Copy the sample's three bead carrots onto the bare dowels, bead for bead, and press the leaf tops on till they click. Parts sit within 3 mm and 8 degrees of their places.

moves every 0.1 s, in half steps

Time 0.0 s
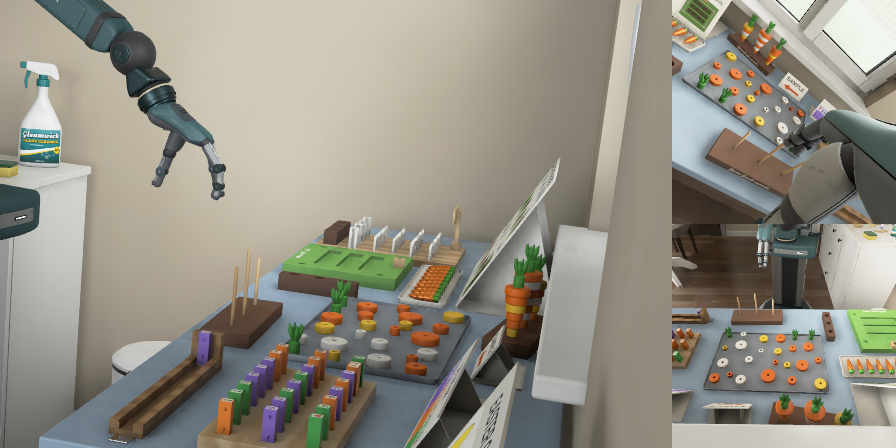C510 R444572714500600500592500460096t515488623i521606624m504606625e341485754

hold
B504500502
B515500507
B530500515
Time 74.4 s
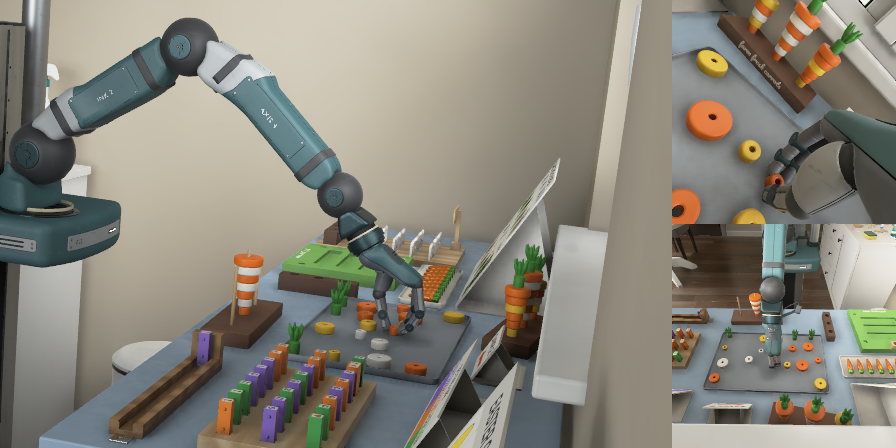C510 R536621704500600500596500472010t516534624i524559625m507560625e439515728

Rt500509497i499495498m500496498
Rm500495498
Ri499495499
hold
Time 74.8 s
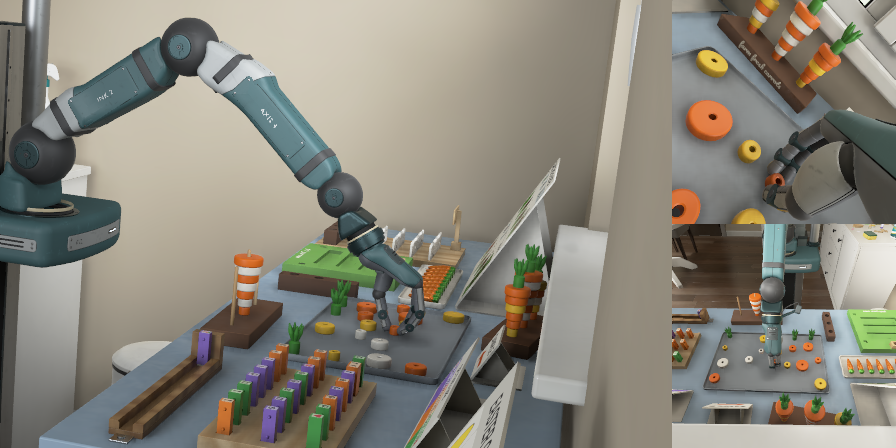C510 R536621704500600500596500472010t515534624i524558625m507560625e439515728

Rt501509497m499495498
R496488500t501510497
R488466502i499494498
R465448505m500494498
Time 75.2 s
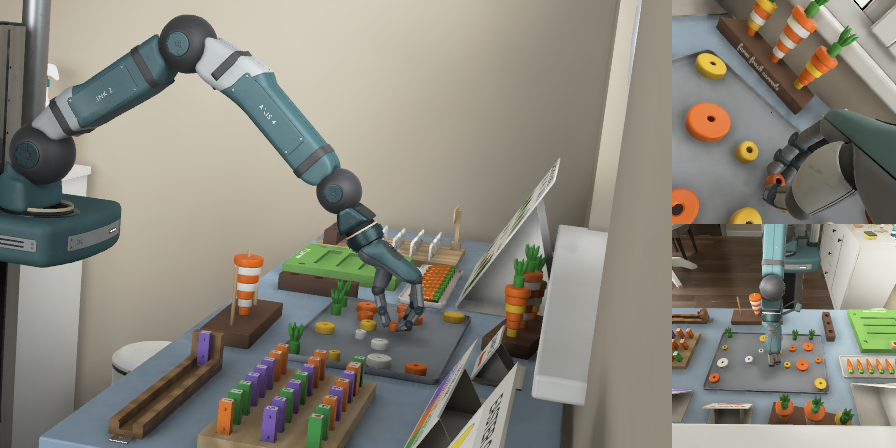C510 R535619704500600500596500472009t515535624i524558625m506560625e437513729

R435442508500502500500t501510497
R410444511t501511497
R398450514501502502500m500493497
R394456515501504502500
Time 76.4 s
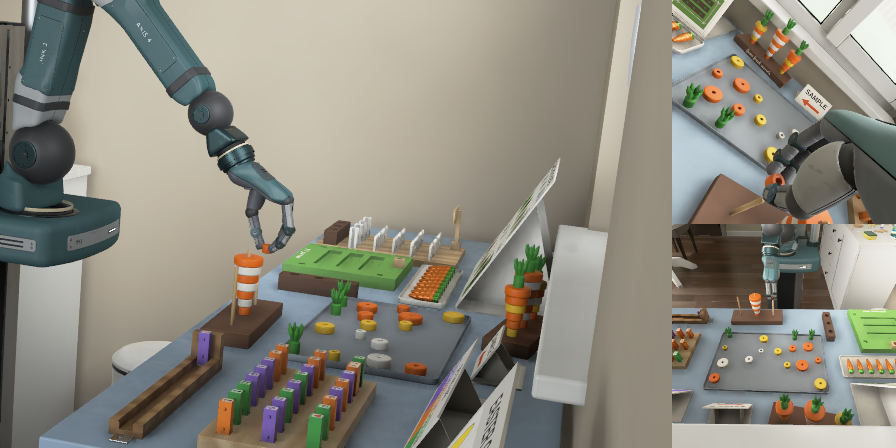C510 R478593713501600500594499466008t515535624i524557625m506560625e386484743

R485506499
hold
hold
hold
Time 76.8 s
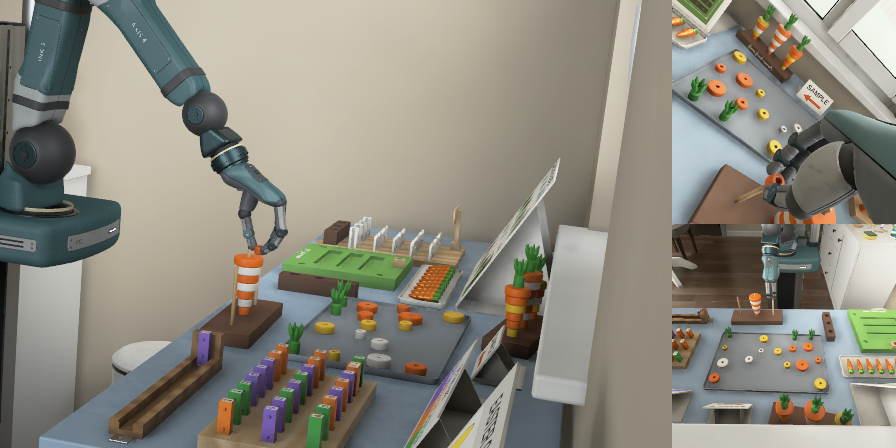C510 R476594713500600500594500465008t515535624i524557625m506560625e385484743

hold
R502502499
R502506499
R500510500
R499510498
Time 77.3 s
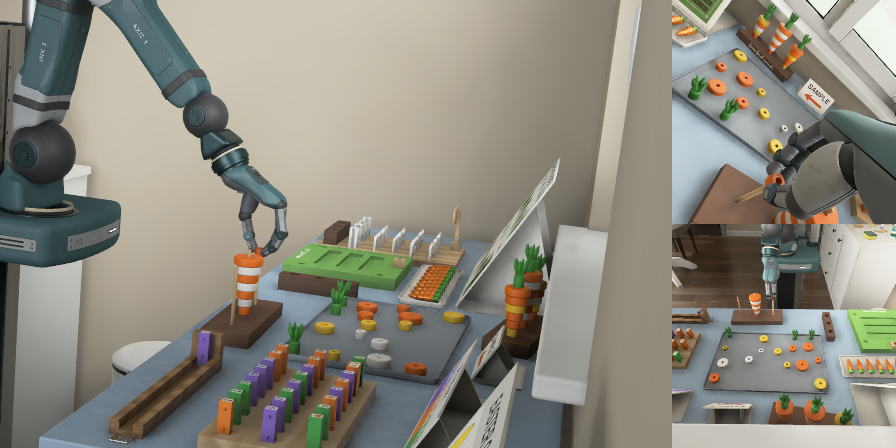C510 R476595713499600500594501465008t515535624i524557625m506560625e386484742

R499510498
R500508500
R500506500t501507498i499497499m500494497
R500502500
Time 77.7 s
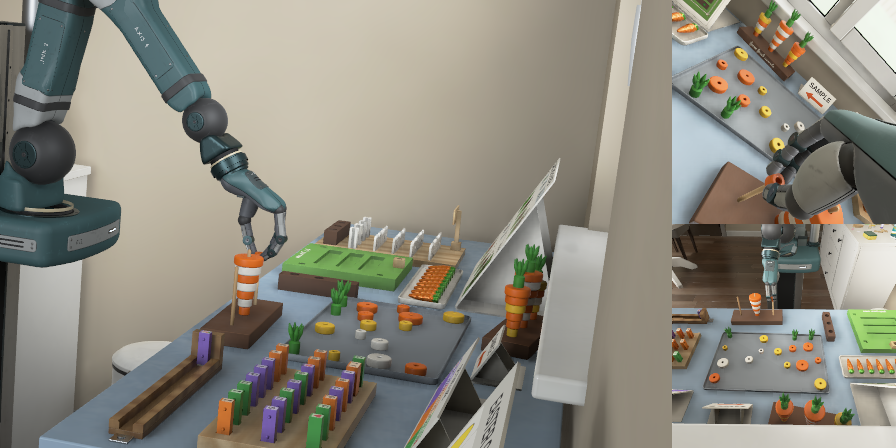C510 R476597713500600500594501465008t516535624i524557625m507560625e387484742

hold
Ri499498499m499495498
R500510500
R500532500
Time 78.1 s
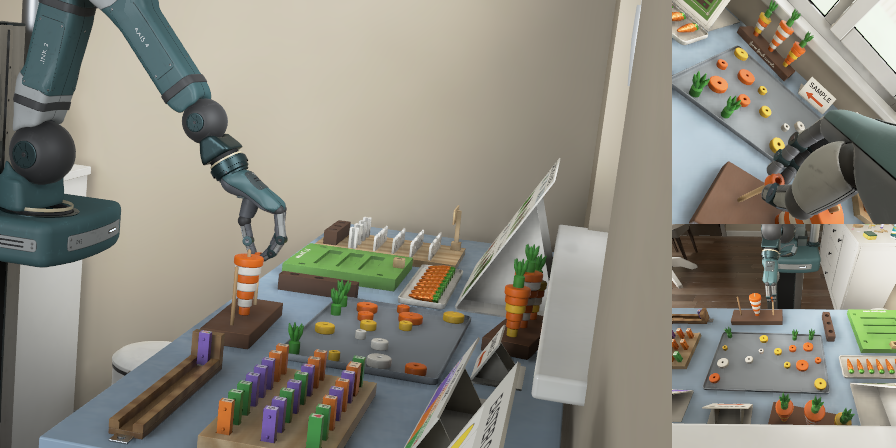C510 R476597713500600500594500465009t516535624i524557625m506560625e388484742

R500554500
R500570500
R500570500
R500558500499500498500
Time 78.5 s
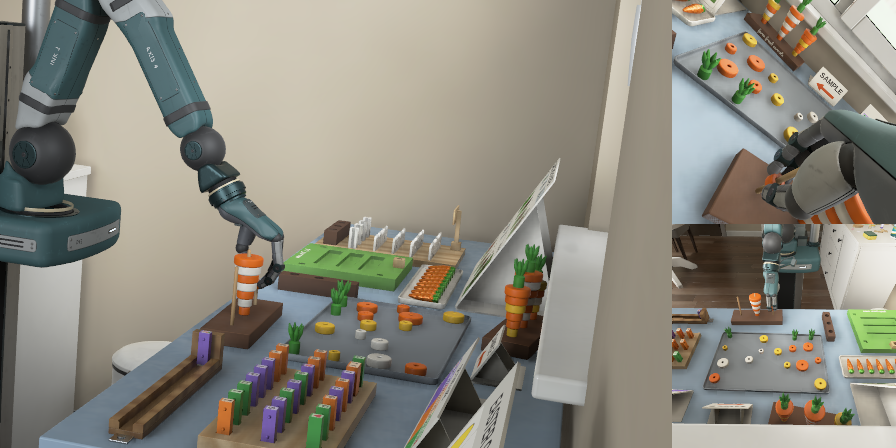C510 R476610713499600500594501465009t516535624i524557625m506560625e399487738

R500536500
R497516499
hold
R500500500
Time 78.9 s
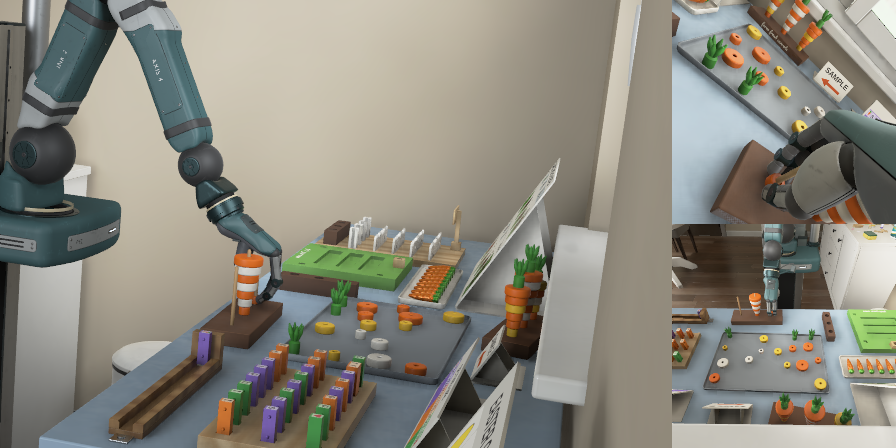C510 R476615713500600500594500465009t516534624i524558625m506560625e403489736

Rt500509498i499495499
Rt500504499i500498500m500497499
R500502500t500500499i500500499m500499500
Rt500498500i500503500m500502500
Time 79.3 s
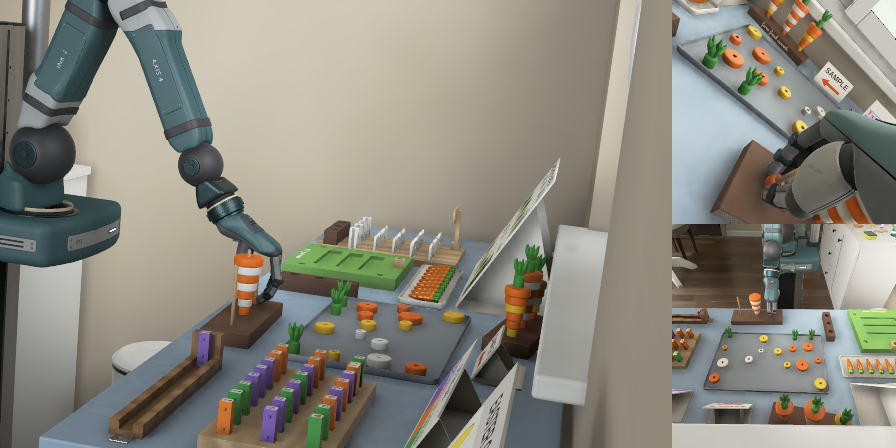C510 R476615713500600500594500465010t516534624i524558625m506560625e403489736

R500502500t500496500i500505500m500504500
R500488500t500495500i500507500m500506500
R500462500t500495500i500506500m500505500
R500430500
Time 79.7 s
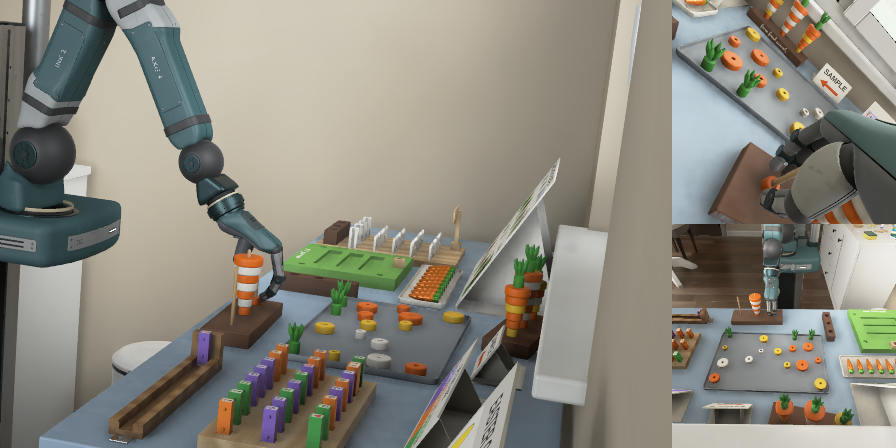C510 R476612713500600500594500465021t516529624i524565625m506565625e400488737

R500406500t499499500i500501500
R503398492m501500500
R512402480501504502500
R528432457501508502500
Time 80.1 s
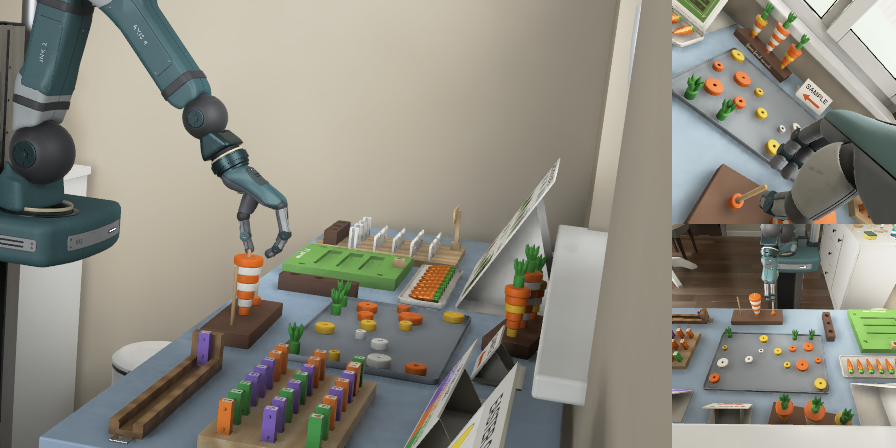C510 R477593711500600500593500464024t515527624i524566625m507566625e385484743

R548474430500512500500
R560508410500514500500
R561524403500514500500
R559528404500514500500
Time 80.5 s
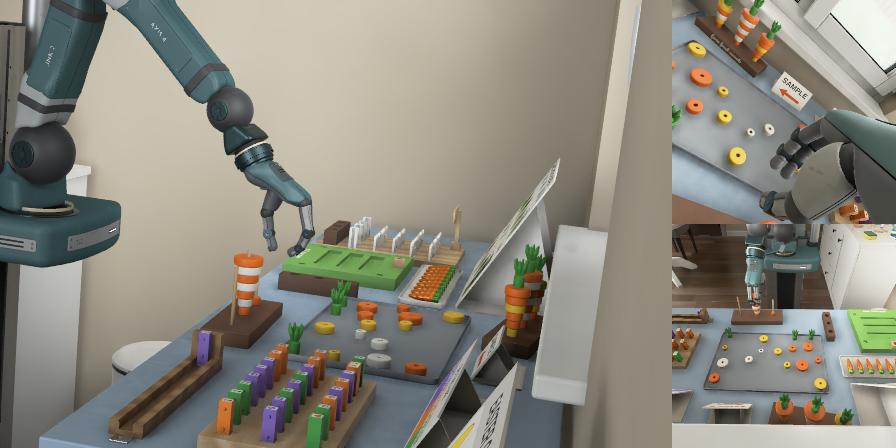C510 R488591695499600501590501456023t515528624i524566625m507566625e397487736

R559530404499512498500
R560530401497510499500
R559530402497510499500
R558536407499510498500
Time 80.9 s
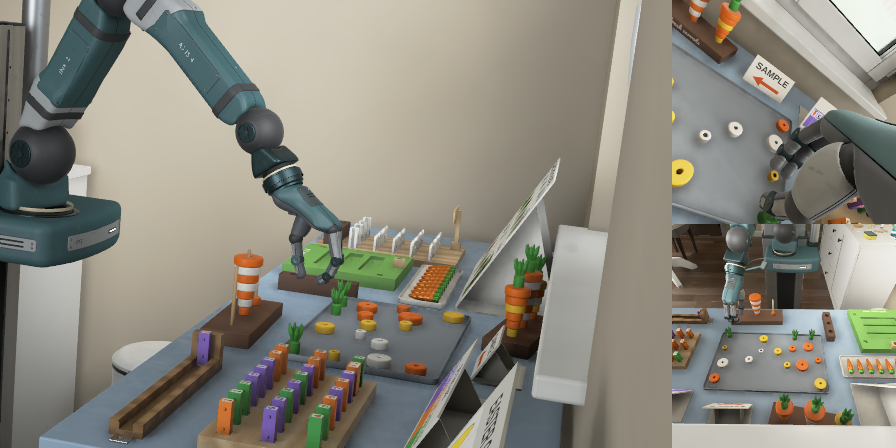C510 R499596678499600500586501450023t515528624i524566625m507566625e412495725

R554544413499508498500
R542550430497506499500
R525548458
R510534481
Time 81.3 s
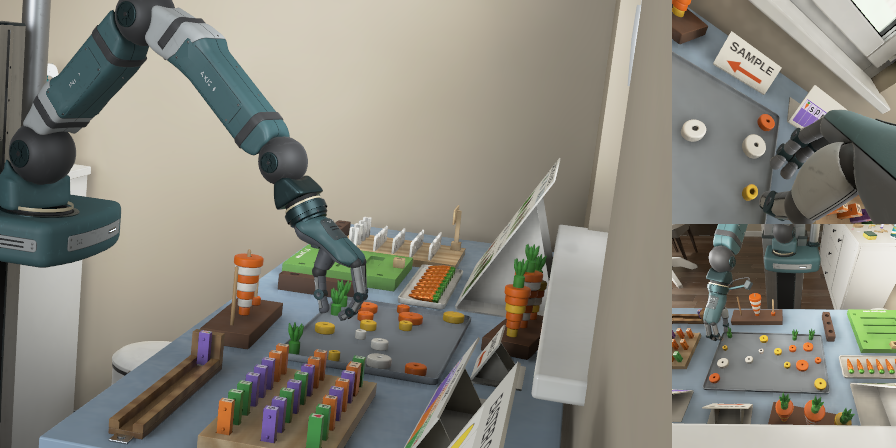C510 R510606662499600500584501445023t515528624i524566625m507566625e422505715

R502516495
R499504498
hold
hold
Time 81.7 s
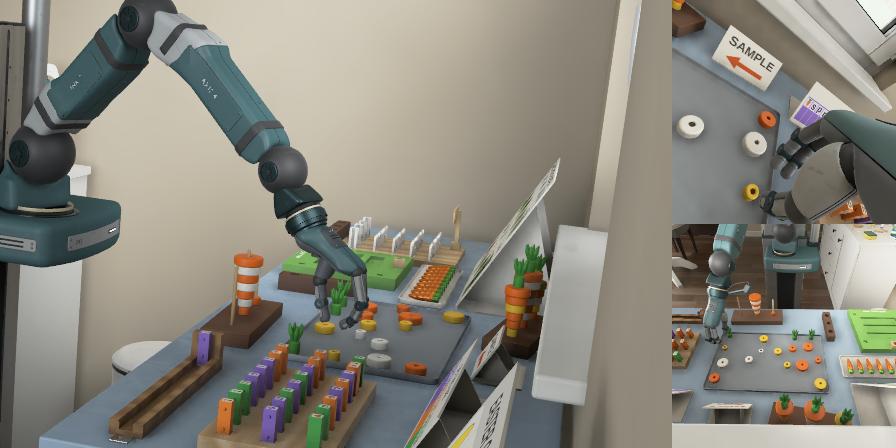C510 R510608661500600500583500445023t515528624i524566625m507566625e423506714

R500518500
R501536502
R503550501
R502550499
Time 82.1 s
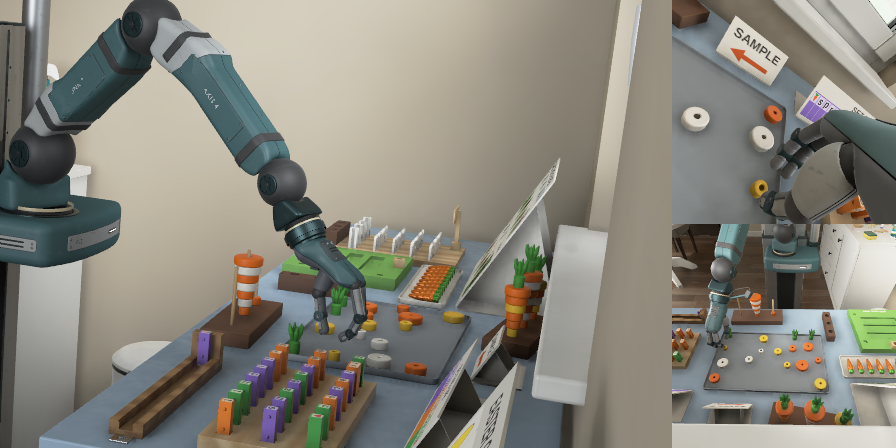C510 R510613661500600500584500445023t515528624i524566625m507566625e425508713

R500542500
R498530501
R500516500
hold
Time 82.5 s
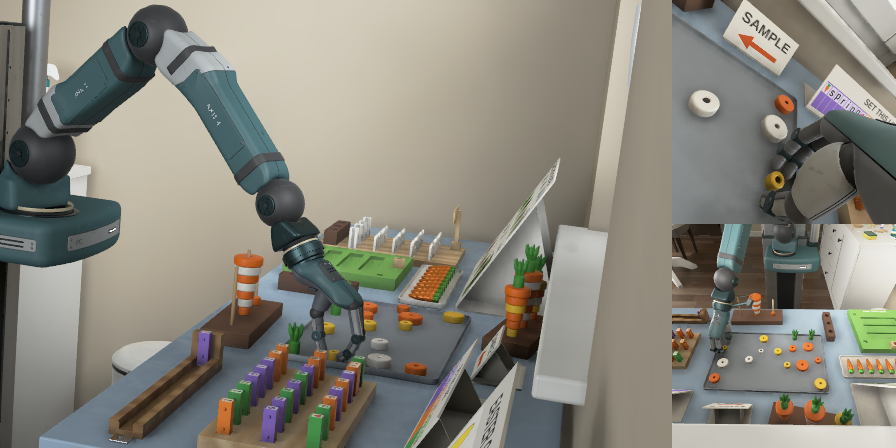C510 R510621661500600500584500445023t515528624i524566625m507566625e428512711

R500500500
hold
Rt500505500i500495500m500496500
Rt500509500i500491500
Rt500504500i500496500m500495500
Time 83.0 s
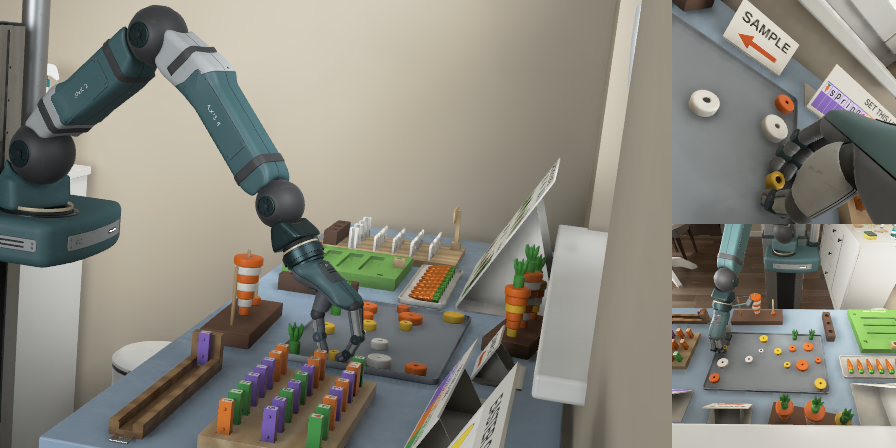C510 R510621661500600500584500445016t515531624i524562625m507564625e428512711

Rt500504500i500495500m500495500
Rt500498500i499500500m500495500
Rt501502500i499499500m499500500
Rt501508498i499498499m499499499
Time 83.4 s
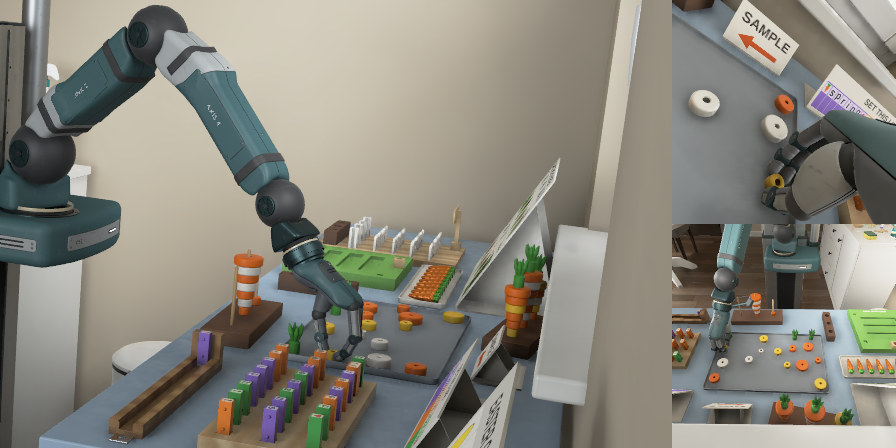C510 R510621661500600500584500445013t515532625i524560625m507560626e428512711

Rt501514496i499495498m499497498
Ri499494498m500495498
Rt500507498
hold
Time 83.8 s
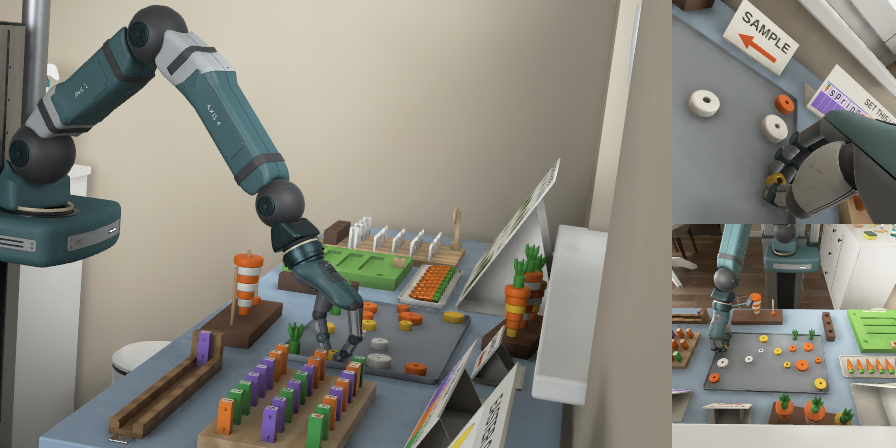C510 R510621661500600500584500445009t515535624i524559625m506561625e428512711

Ri499495499
Rm500496498
R500496500
R498474501
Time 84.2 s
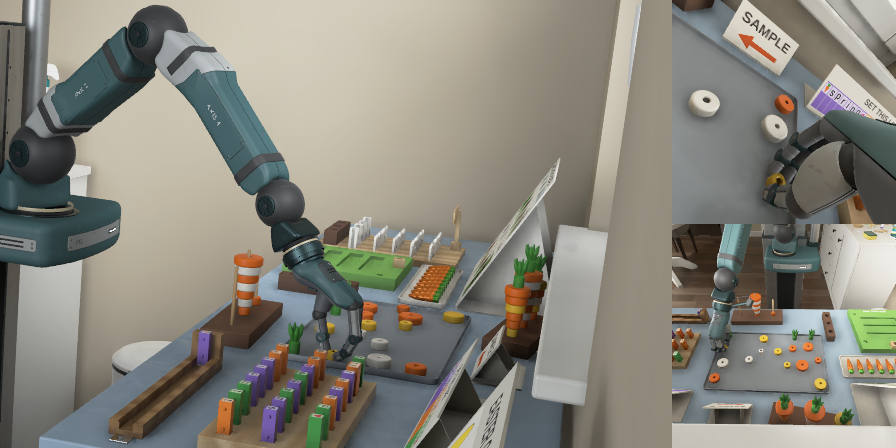C510 R510621661500600500584500445010t515535624i523559625m506560625e428511711

R491450504
R467430515500502500500
R443422524
R422426532500504500500t500509497
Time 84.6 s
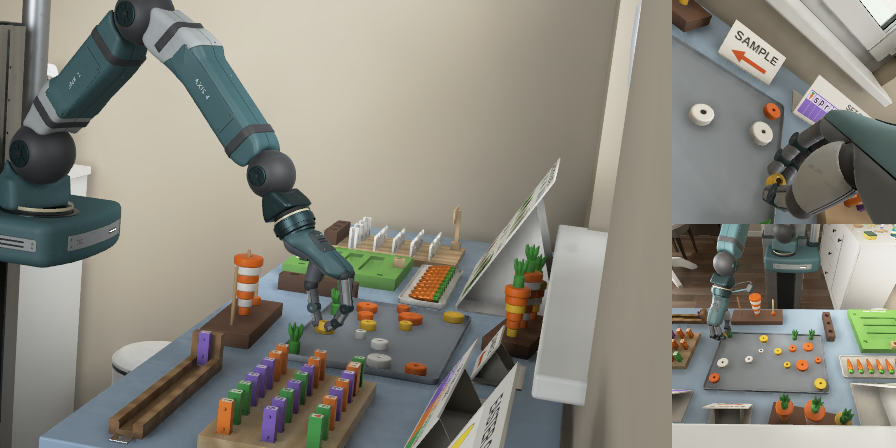C510 R504608664500600500583500444010t515535624i523559625m506560625e419502717

R413436536t500510497
R408444540501504502500t500511496i499494498m500495498
R406448541501504502500t500511496m500494498
R404450540503506501500
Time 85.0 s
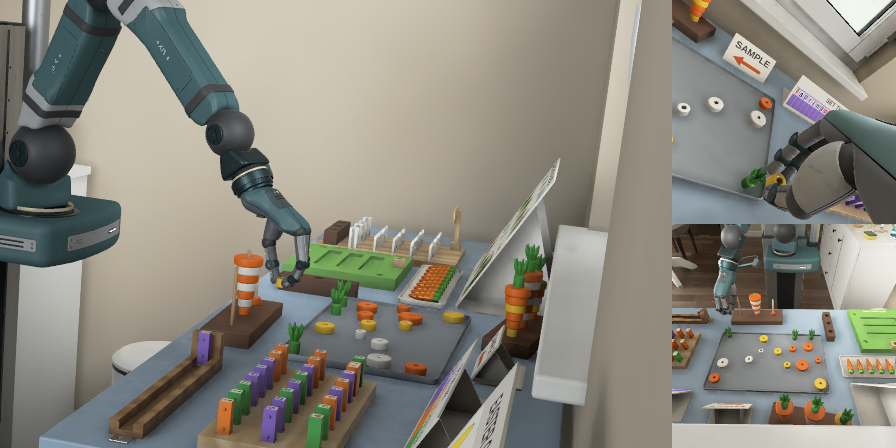C510 R486596672501600499581499442009t515535624i524558625m506561625e402490727

R408458538501506502500
R426478531501504502500
R452498519
R477506507
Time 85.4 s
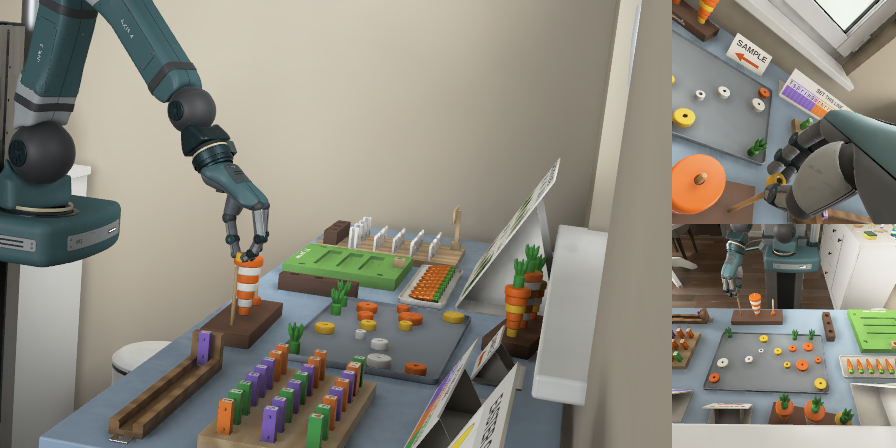C510 R471590678501600499580499440009t515535624i524558625m506561625e389485736

R492502501t500507498i499496498m500496498
hold
R500500500
hold
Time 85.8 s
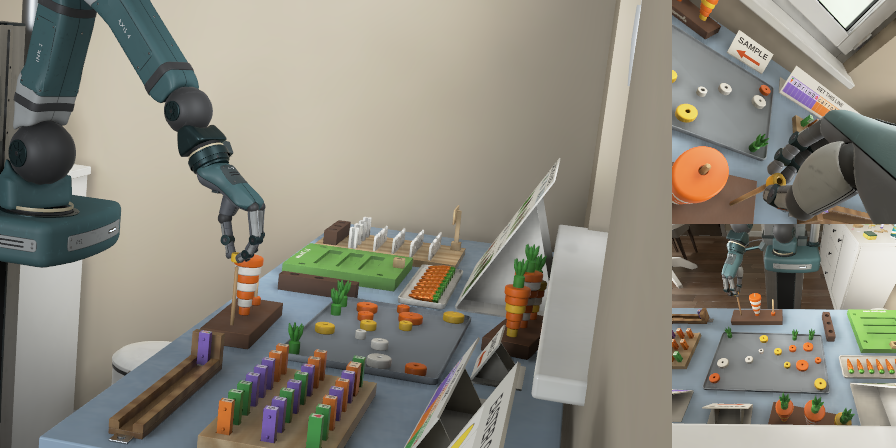C510 R469591679500600500580500439010t515535624i524558625m506561625e388485736

R500502500
R500502500
R500506500
R500508500
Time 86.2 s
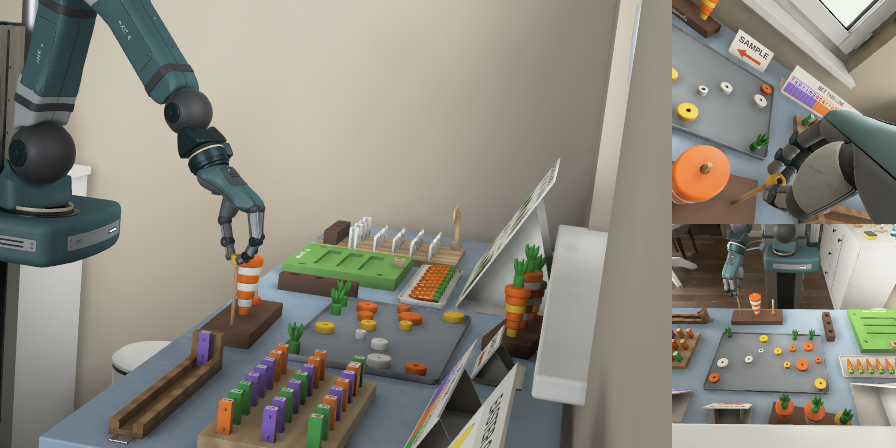C510 R469592679500600500580500439010t515535624i524558625m506561625e389485736

R500508500
R500508500
R500508500
R500508500
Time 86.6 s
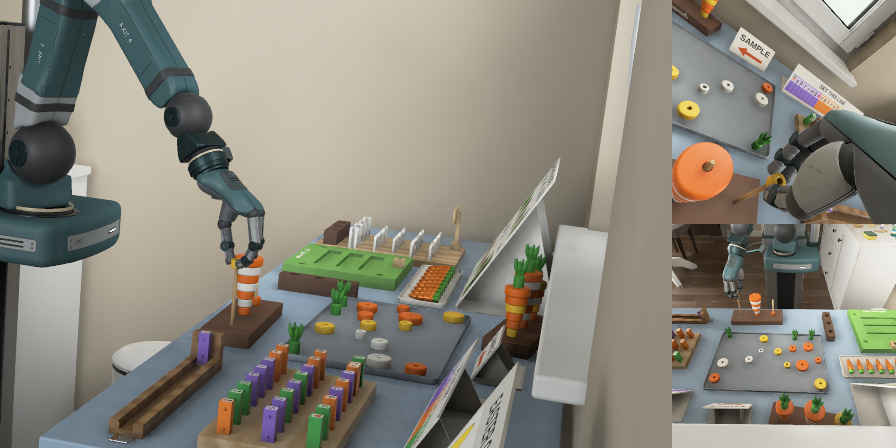C510 R469593679500600500580500439010t515535624i524558625m506561625e390485735

hold
hold
hold
R500526500
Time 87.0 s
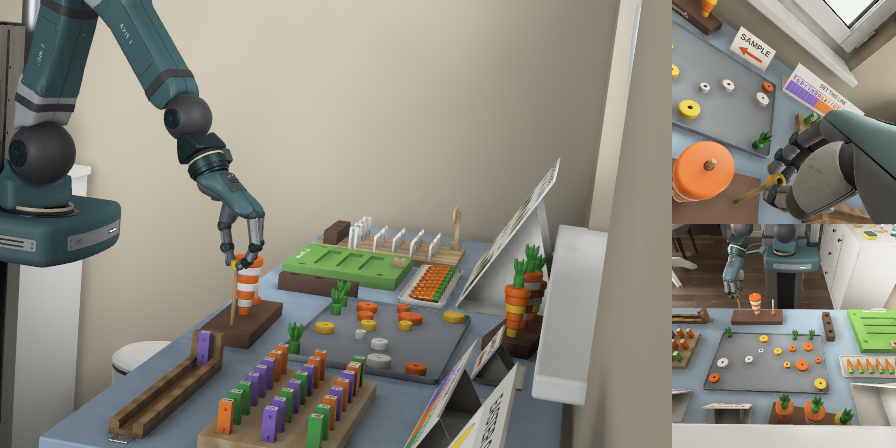C510 R470594679500600500580500440010t515535624i524558625m506561625e390485735

R500554500
R500576500
R500582500
R500574500
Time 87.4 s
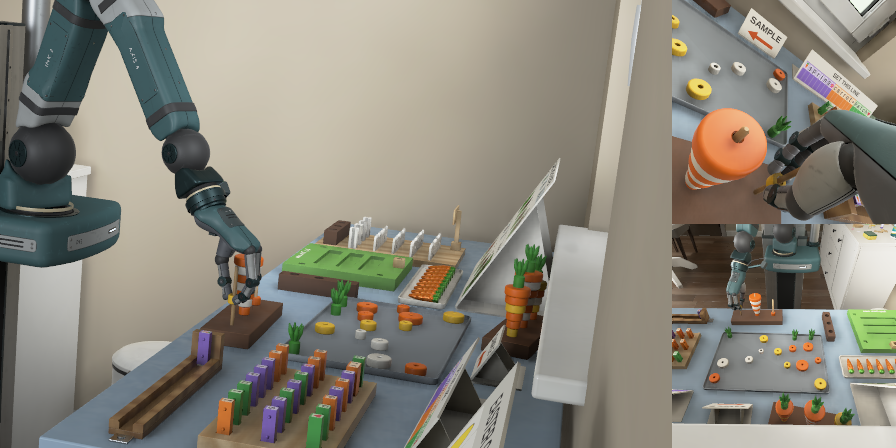C510 R469607679500600500580500440010t515535624i524558625m506561625e398488729

R500558500
R498532501
R498512501
hold
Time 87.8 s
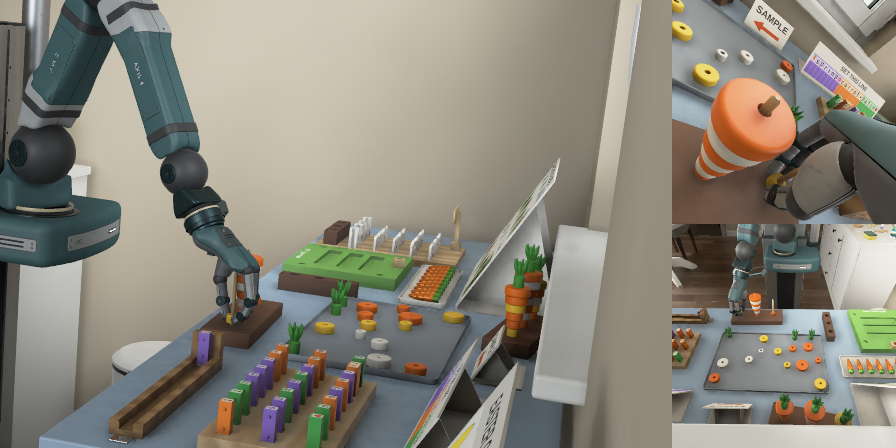C510 R469615679500600500580500440010t515535624i524558625m506561625e403491725

hold
R500502500t500506499i499497500m500497499
Rt500502500i500499500m500499500
R500502500t500499500i500501500m500501500
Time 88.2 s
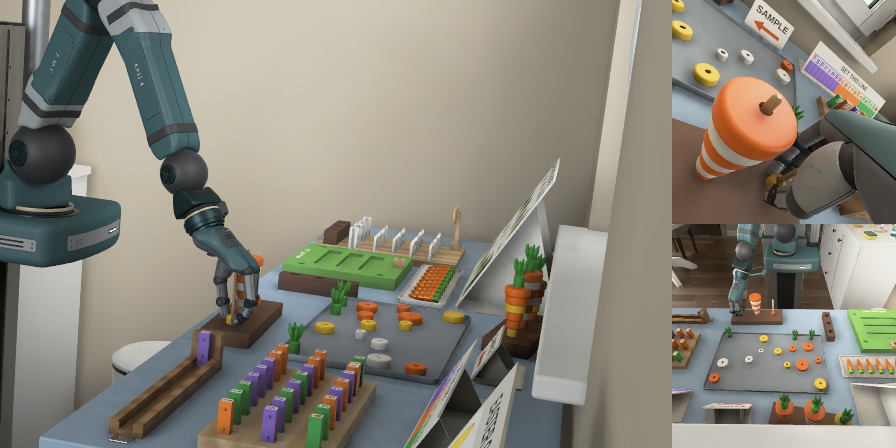C510 R470616679500600500580500440011t514534624i524559625m506561625e404491725

R500498500t500497500i500503500m500503500
R500474500t500495500i500505500m500505500
R500446500t500491500i500509500m500508500
R500414500t501493500m500505500
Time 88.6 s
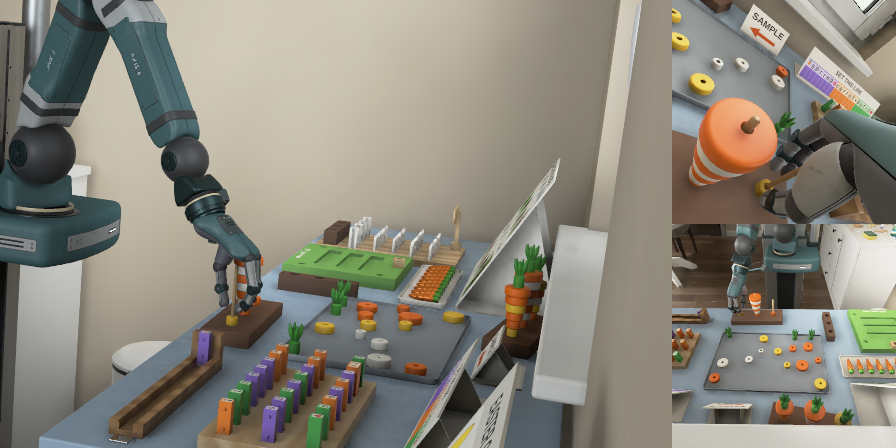C510 R469610679500600500580500440021t514529624i524564625m506566625e400489727

R503396501
R524400512500494500500
R552418525500488500500
R581456537501482502500
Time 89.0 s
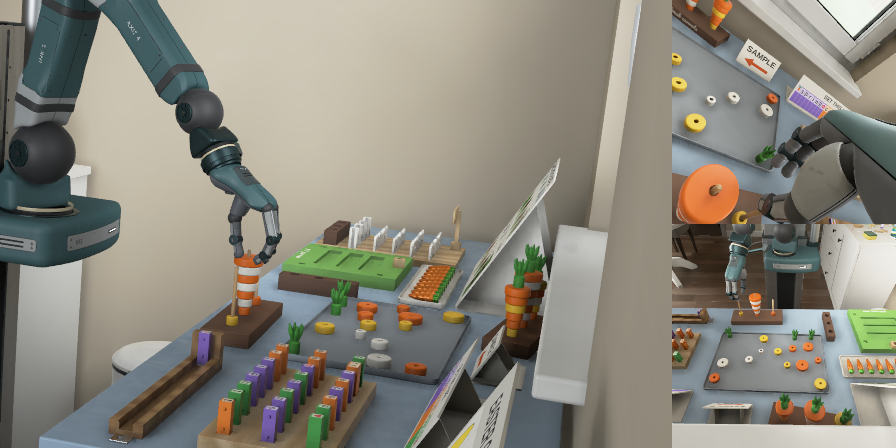C510 R474591681500600499582499443029t515525624i524569625m506569625e391486735

R596490548501480502500
R605514554502480499500
R607520555499480498500
R607524555499480498500
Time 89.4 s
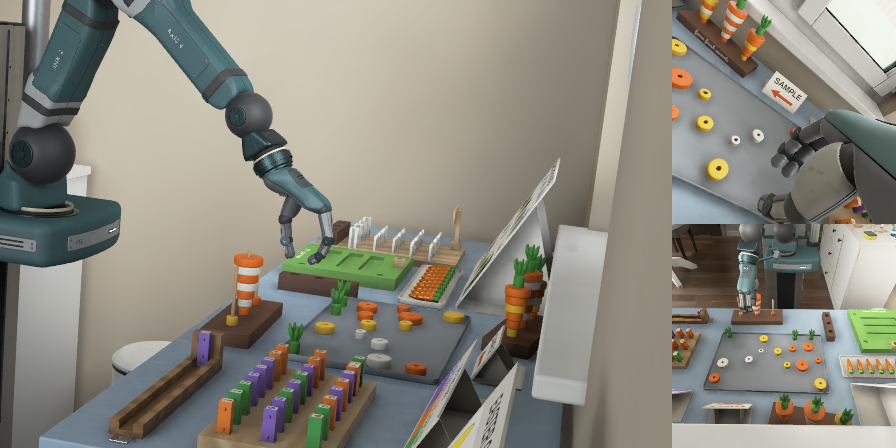C510 R495591691499600500590501456029t515525624i524569625m506569625e402489733

R605524556499482498500
R605524556501482497500
R605524556499484498500
R605526556500484500500
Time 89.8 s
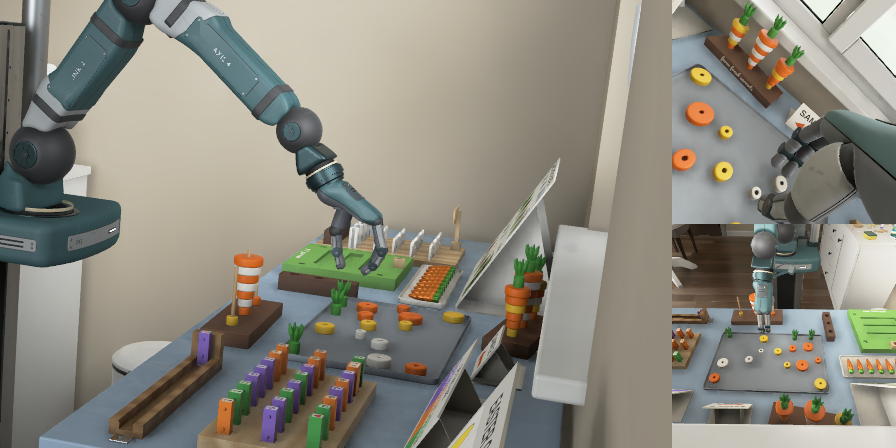C510 R519596702499600500595501469029t515525624i524569625m506569625e417496732

R605528556501486497500
R600534553501488497500
R589542547499488498500
R560546533499492498500
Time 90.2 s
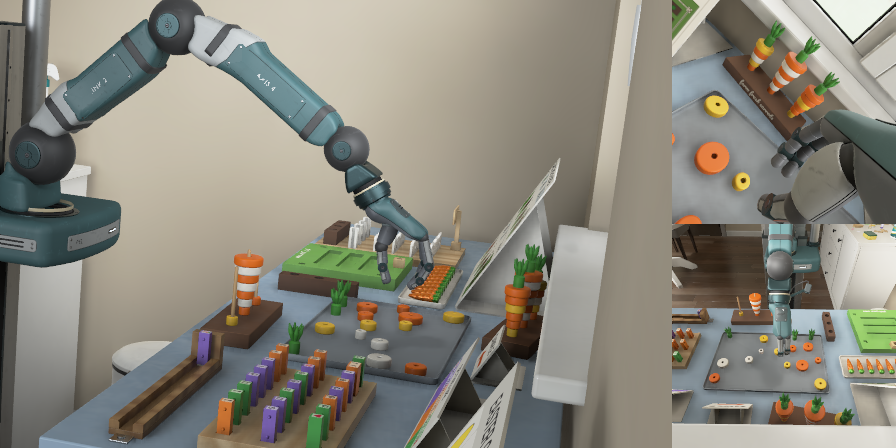C510 R536602711499600500597501477029t515525624i524569625m506569625e433507733

R533542517
R512526508
hold
hold
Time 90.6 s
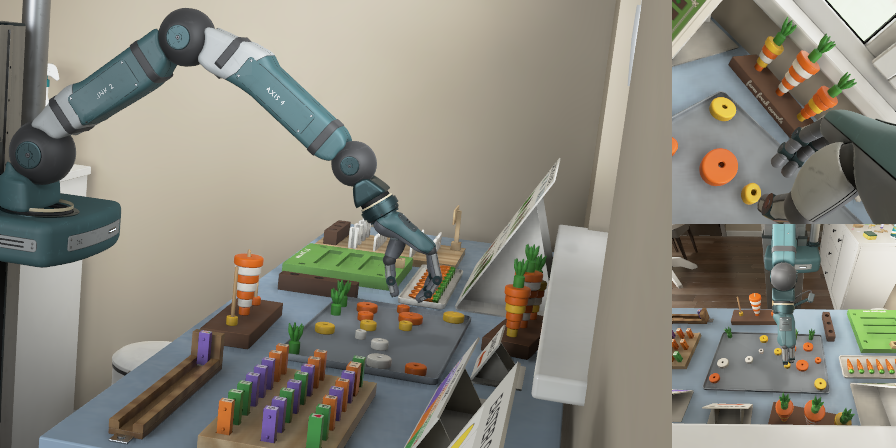C510 R541608714500600500598500478029t515525624i524569625m506569625e437512733

hold
R500518500500500500500
R500536500
R499550498
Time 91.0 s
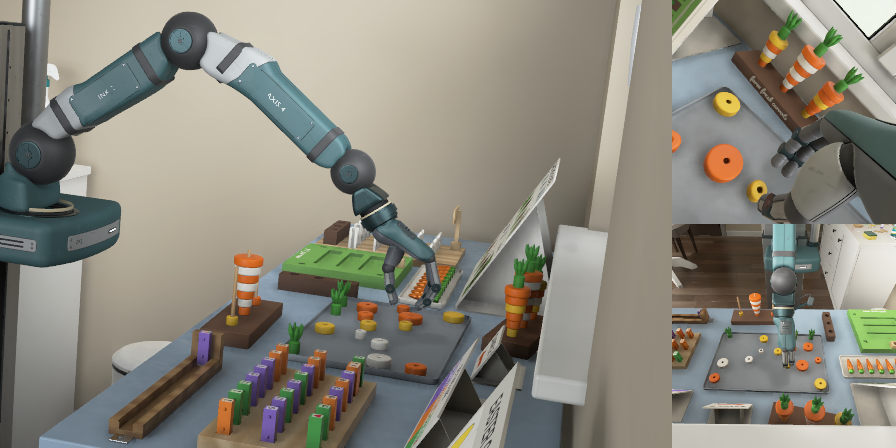C510 R541612714500600500598500478029t515525624i524569625m506569625e438513732

R499550498
R500542500
R500530500
R500516500
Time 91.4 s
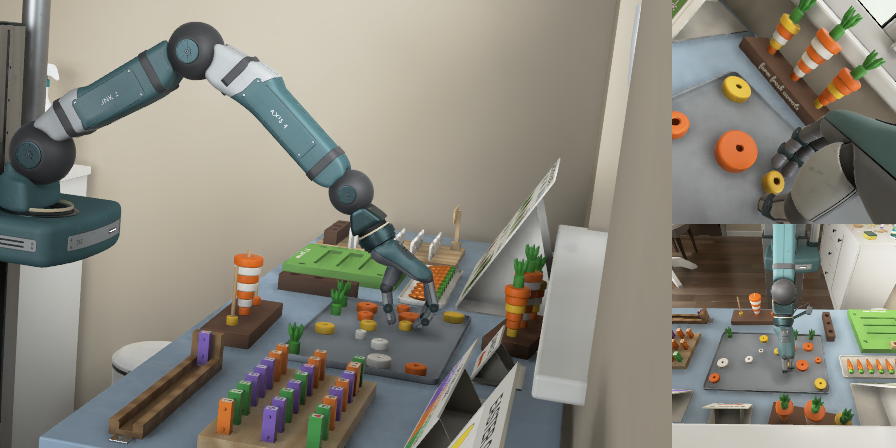C510 R541621713500600500598500478029t515525624i524569625m506569625e441517732

hold
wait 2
Rt500505500i500496500m500495500
hold
Rt500505500i500495500m500495500
